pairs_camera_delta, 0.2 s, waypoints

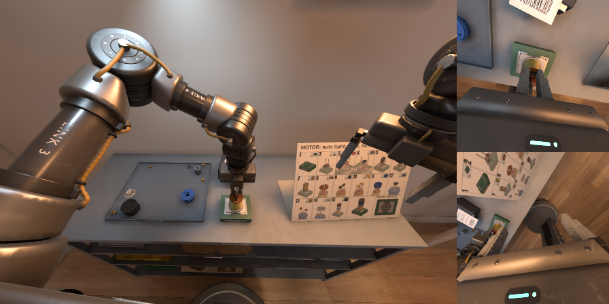R 299 53 313, 0 74 68, 70 48 -53, 110. L 29 137 552, 0 74 67, 100 1 -1, 15. Base. Camera 590, 0 -74 -67

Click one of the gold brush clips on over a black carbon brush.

R: position x=+0 y=+0 z=+0 | L: position x=+0 y=+0 z=-1 grip=+7 | base forward=+0 left=+0 turn_left=+0.0
